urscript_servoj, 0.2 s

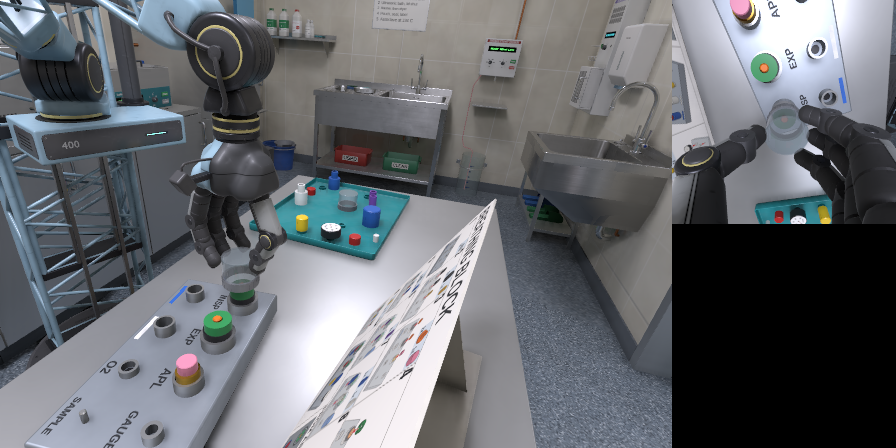R joints 38 52 55 93 -47 62 -155, 773 -44 144, -2 0 -100, -100 -9 2, 48, tips 0 -33 176, 30 25 177, 0 39 179, -30 25 177. Torso joints 552. Base. Camera 1181 -348 439, -55 72 -43, 77 63 6
servoj([0.6707, 0.9099, 0.9545, 1.6194, -0.8174, 1.0810, -2.7103])
rq_move(174)
set_thumb([0.000, -0.033, 0.176])
set_index([0.030, 0.025, 0.177])
set_middle([0.000, 0.039, 0.179])
set_ring([-0.030, 0.025, 0.177])
set_torso([0.552])
set_base([0.000, 0.000, 0.0000])

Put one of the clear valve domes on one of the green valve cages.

servoj([0.6531, 0.9332, 0.9380, 1.6034, -0.8207, 1.0902, -2.7109])
rq_move(198)
set_thumb([0.000, -0.022, 0.173])
set_middle([0.000, 0.021, 0.176])
set_base([0.000, 0.000, 0.0003])
